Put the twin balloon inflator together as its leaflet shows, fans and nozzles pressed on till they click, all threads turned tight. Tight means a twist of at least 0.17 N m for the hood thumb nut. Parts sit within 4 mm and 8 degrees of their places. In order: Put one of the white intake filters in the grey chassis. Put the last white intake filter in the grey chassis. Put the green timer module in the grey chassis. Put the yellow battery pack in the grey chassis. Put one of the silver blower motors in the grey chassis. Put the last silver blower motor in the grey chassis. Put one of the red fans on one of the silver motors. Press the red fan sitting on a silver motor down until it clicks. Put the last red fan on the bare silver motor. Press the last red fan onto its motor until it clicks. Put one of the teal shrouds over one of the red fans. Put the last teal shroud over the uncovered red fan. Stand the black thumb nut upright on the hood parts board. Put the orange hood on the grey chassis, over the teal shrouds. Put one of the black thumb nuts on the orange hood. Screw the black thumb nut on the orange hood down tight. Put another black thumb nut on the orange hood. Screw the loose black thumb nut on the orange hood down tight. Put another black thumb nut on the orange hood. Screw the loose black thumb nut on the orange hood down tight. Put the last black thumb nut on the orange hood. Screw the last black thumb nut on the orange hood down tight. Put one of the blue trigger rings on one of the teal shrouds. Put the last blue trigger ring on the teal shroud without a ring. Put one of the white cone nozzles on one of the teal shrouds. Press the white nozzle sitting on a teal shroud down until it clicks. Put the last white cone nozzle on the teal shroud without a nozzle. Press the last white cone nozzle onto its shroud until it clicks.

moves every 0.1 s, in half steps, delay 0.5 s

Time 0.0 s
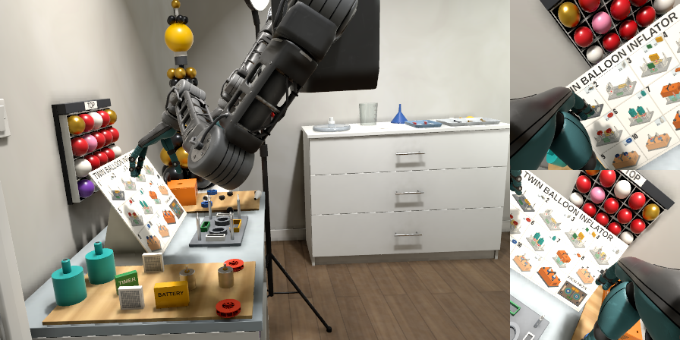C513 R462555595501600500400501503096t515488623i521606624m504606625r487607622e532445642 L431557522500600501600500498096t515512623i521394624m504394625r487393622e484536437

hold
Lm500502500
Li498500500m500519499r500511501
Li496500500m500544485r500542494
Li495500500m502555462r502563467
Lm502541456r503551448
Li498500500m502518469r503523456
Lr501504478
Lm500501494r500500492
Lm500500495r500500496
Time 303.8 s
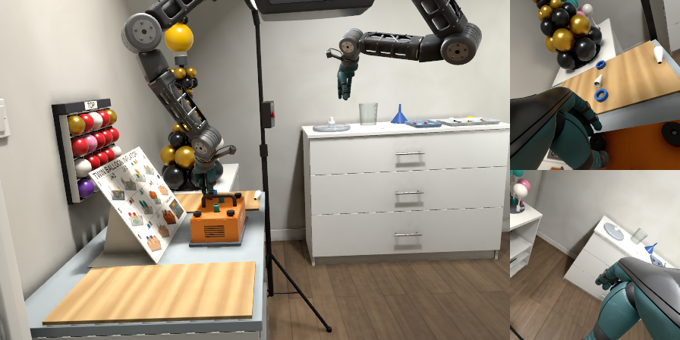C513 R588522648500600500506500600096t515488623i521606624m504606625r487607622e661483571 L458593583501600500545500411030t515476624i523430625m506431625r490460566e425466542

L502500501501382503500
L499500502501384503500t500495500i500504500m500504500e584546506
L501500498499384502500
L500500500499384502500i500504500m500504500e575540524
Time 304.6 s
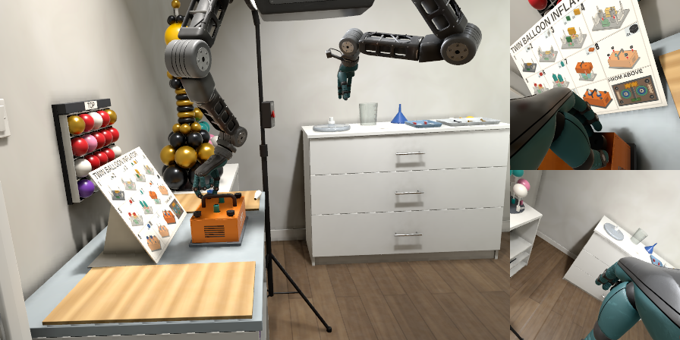C513 R588522648500600500506500600096t515488623i521606624m504606625r487607622e661483571 L457593582501600500582499558026t515474624i523432625m506433625r490460566e458484530

L496500502500604500500t500498500i501500500m501500500
L496500502501610498500t501494499i500501499m500501499r500500499
L501500503501608498500t501488497i499503498m500503498r500500497e425464483
L500500500501608498500t501485496i499506498m499507497
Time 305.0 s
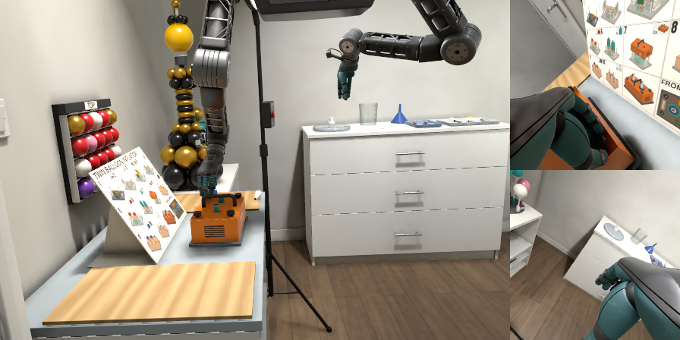C513 R587522648500600500506500600096t515488623i521606624m504606625r487607622e661483571 L457593582501600500523500597022t515474624i523437625m506437625r490460566e473492535

L499498502501608498500r500500497
L499498502501606498500i499506499r500500497e419456508
L499498502501606498500t499488497
L501498503501606498500m500507497r500500497
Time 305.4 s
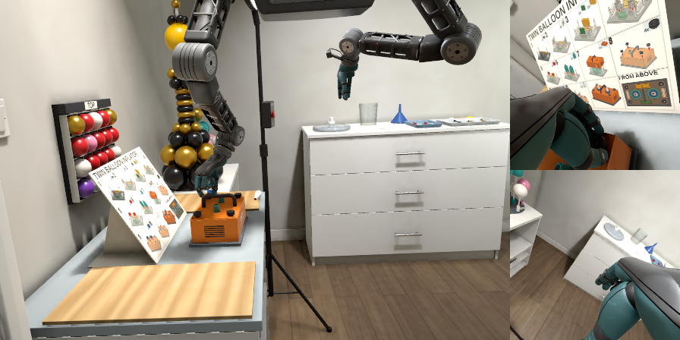C513 R588522648500600500506500600096t515488623i521606624m504606625r487607622e661483571 L457593582501600500583500556019t515472624i524439625m506438625r490459565e463487531

L501500503501606498500e425458535
L501500503501606498500i499506498r500499497
L501498503501608498500t499490497i499505498m500505498r500499497
L502498501501608498500t499491498i499504499
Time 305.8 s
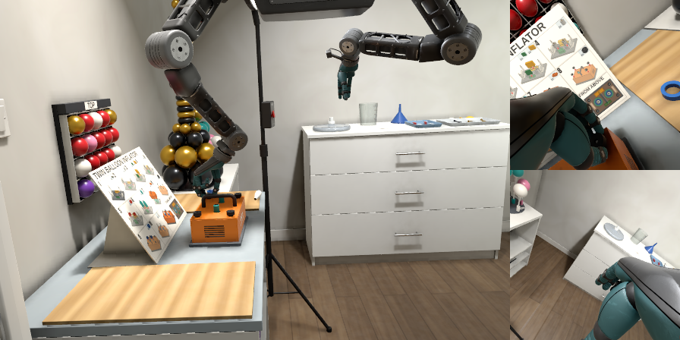C513 R588522648500600500506500600096t515488623i521606624m504606625r487607622e661483571 L457593582500600500598500480016t516471624i524440625m506439625r490459561e446478531

L502498501501606498500t499489497r500499498
L502498501499606497500t499488497i499505499m500506498e455472564
L502500501499606497500i499506498r500499499
L502498501501606498500t499490497i500505498
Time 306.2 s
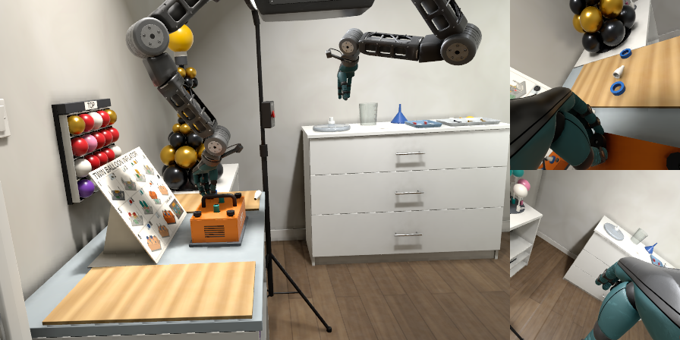C513 R587522648500600500506500600096t515488623i521606624m504606625r487607622e661483571 L458593583500600500554500416016t516471624i524440625m506439625r490459558e430469538

L503498499501600498500t499488497
L502500501498592499500t500487496i499505498
L500500500498562499500t500489497
L500498500500526500500
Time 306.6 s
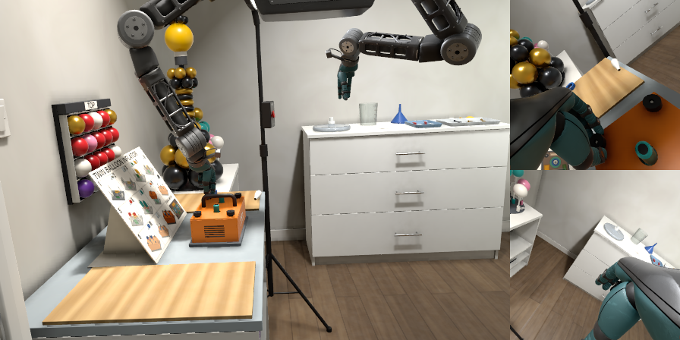C513 R587522648500600500506500600096t515488623i521606624m504606625r487607622e661483571 L458593583500600500478500402017t515471624i523440625m506439625r490458556e420462549

Lt499488497i499506498
Lt499490497i499505498
Lt499491498i499505499m500505498
Lt500496499i500502499m500502499
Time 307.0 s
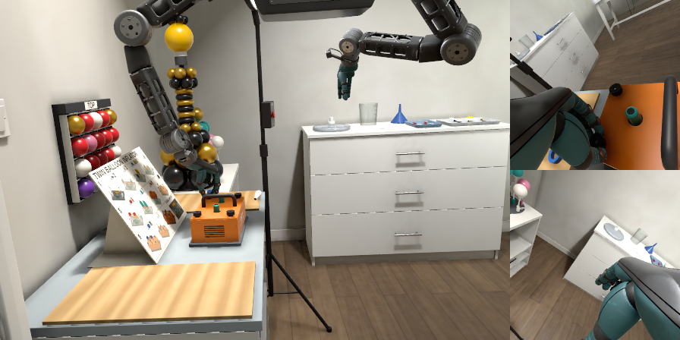C513 R587522648500600500506500600096t515488623i521606624m504606625r487607622e661483571 L458594583500600500420500440016t515471624i524440625m506439625r490457555e414459564

Lt500501500i500499500m500499500
Lt500503500i500497500m500497500
Lt500504500i500495500m500495500
Lt500505500i500493500m500492500r500501504
Lt500502500m501494500r500503506
Lm501497500r500503507
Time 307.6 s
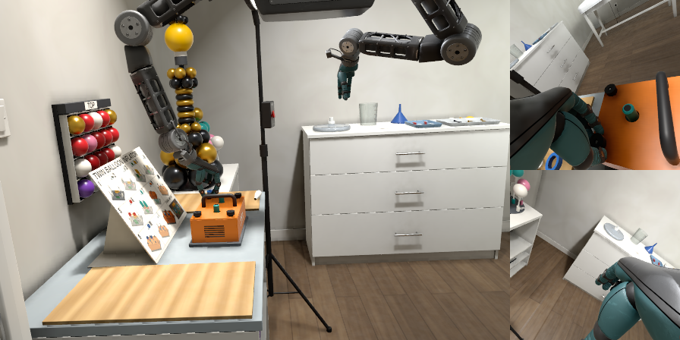C513 R588522648500600500506500600096t515488623i521606624m504606625r487607622e661483571 L458593582500600500417500444018t515472624i524439625m505438625r490457555e414459567

L499500502500498500500r500501506
L502502501500470500500r500500504
L502502501500432500500r500499503
L502500497500406500500
L497500501500396500500r500500501
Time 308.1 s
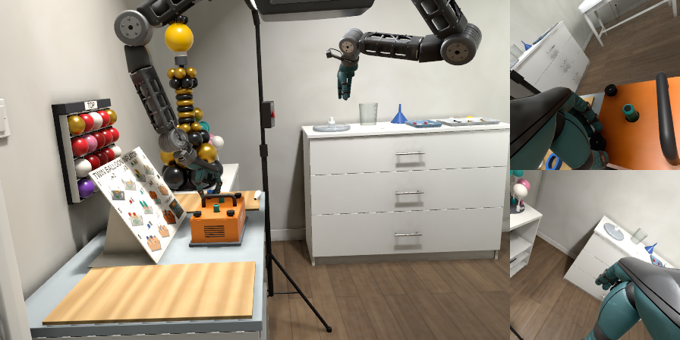C513 R588522648500600500506500600096t515488623i521606624m504606625r487607622e661483571 L458593582500600500417500444030t515476624i524432625m506431625r490459559e414459567

L496500502501392503500
L497500501501390503500
L497502498501390503500
L497502498501390503500e554534445
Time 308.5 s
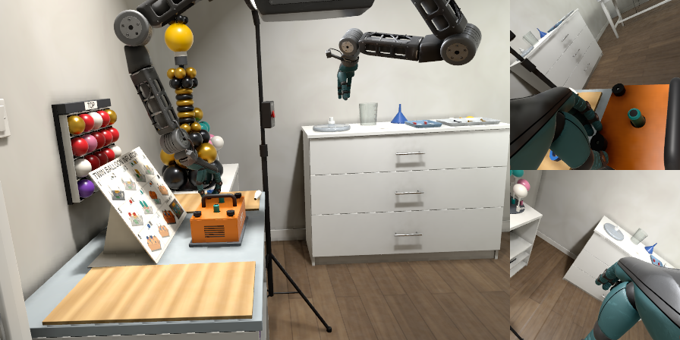C513 R587522648500600500506500600096t515488623i521606624m504606625r487607622e661483571 L459593583501600500432500426030t515476624i524431625m506430625r490460565e415460561

L498500499499390502500
L500500500499390502500
L501500498499390502500
L501500498499390502500e579546470
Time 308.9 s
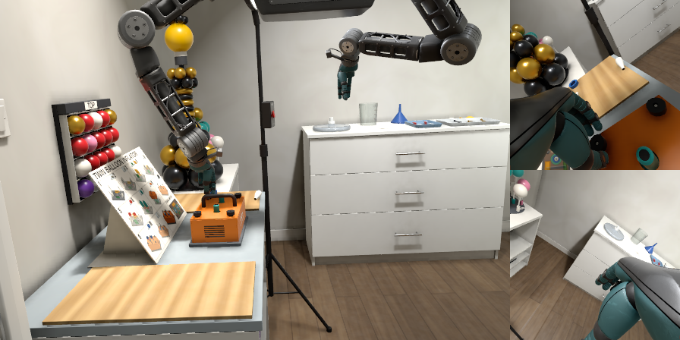C513 R588522648500600500506500600096t515488623i521606624m504606625r487607622e661483571 L458593583501600500503500400030t515476624i524431625m506430625r490460566e422463545

L500500500501390503500
L500500500501390503500e585546490
L501500498499390502500
L500500500499390502500e582544509
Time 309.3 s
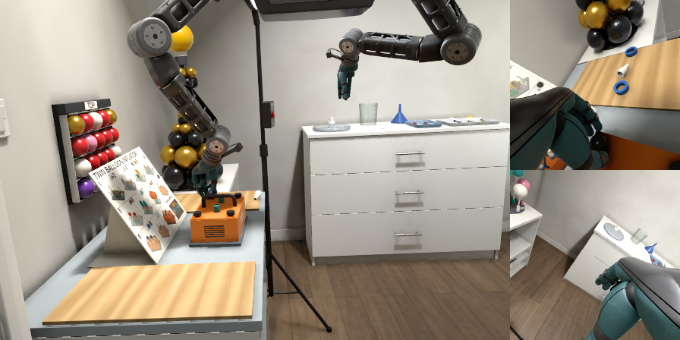C513 R587522648500600500506500600096t515488623i521606624m504606625r487607622e661483571 L457593583501600500574499433030t515476624i524431625m506430625r490460566e434471534

L500500500499392502500t500495500i500504500m500505500
L501500498499392502500
L501500498499392502500t500495500i500504500m500505500e566534530
L501500498499392502500t501501500i500504500m500505500
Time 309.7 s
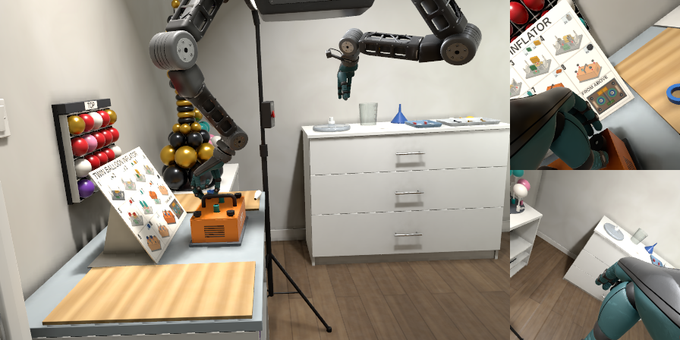C513 R588522648500600500506500600096t515488623i521606624m504606625r487607622e661483571 L457594582501600500600499508030t515476624i524431625m506430625r490460566e451480529

L498500499499436502500t501501500i500504500m500505500
L501500498498510499500i500504500m500505500
L497500501500566500500i500504500m500500499e460484481
L496500502500584500500i500504500
